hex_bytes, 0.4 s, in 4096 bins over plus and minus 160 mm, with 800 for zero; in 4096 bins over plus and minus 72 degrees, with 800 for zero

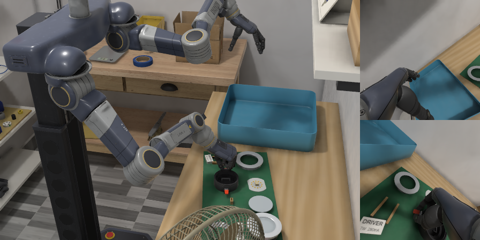R 145 981 1249, 4 100 4, 99 -4 -9, 1, tips 16 35 125, 16 58 126, 7 45 64, -10 42 56, -22 42 51. L 241 658 1581, 0 100 0, -97 0 23, 96, tips 15 12 123, 21 -106 124, 4 -106 125, -13 -107 122, -28 -104 102. Base. Camera 1839, -1 52 85, 100 2 0

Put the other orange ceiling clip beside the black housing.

7F87FD830800800800F467F77618267ED8A082D800800800800800800800800800800800800800800800000800800800800800800800800800800800800800800800800800800
